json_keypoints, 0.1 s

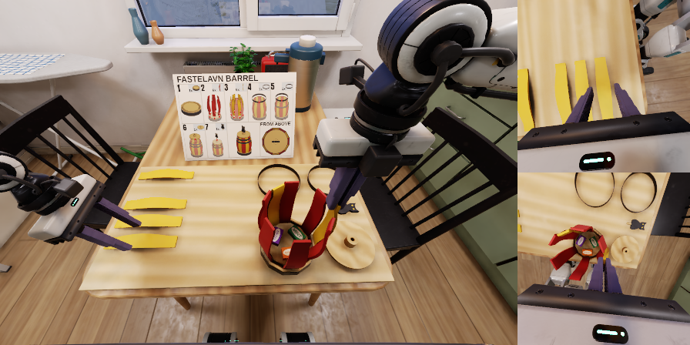R 348 -145 230, 0 0 -100, 3 -100 0, 5. L 354 324 69, 1 -35 -94, -100 -3 0, 51. Base. Head 0 49. Camera 148 0 538, 66 0 -75, 0 -100 0
{"right": {"points": [347.6, -145.0, 349.5, 347.1, -132.2, 229.6, 348.0, -157.1, 229.5]}, "left": {"points": [352.8, 365.4, 181.5, 318.5, 322.9, 69.0, 389.1, 324.8, 68.9]}, "base": [0.0, 0.0, 0.000], "head": [-0.002, 0.850]}

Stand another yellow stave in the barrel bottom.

{"right": {"points": [347.6, -142.6, 349.2, 347.3, -132.2, 229.2, 347.9, -152.2, 229.1]}, "left": {"points": [352.8, 366.0, 176.6, 318.5, 323.4, 64.0, 389.1, 325.4, 63.9]}, "base": [-0.2, 0.0, 0.000], "head": [-0.005, 0.850]}
